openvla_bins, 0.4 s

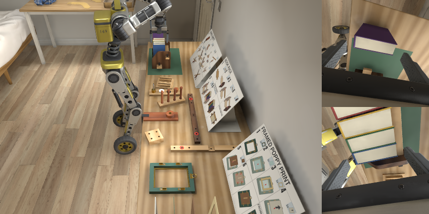R -13 -505 1928, 0 76 65, 100 0 1, 110. L -25 -701 2205, 0 76 65, 100 -2 2, 110. Base. Camera 1068, 0 -76 -65

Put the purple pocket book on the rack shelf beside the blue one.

128 121 122 128 128 128 255 128 128 128 128 128 128 255 128 128 128
